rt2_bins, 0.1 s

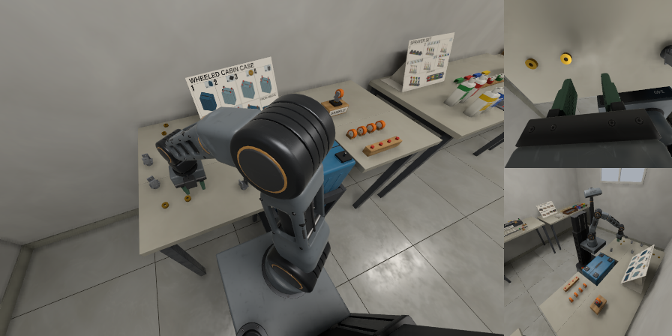R 386 196 94, 0 0 -100, -1 -100 0, 42. Base. Head -22 52. Camera 10 138 612, 57 -23 -79, -38 -93 0

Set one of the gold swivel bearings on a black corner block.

0 131 146 126 128 128 128 141 128 128 128 128 128
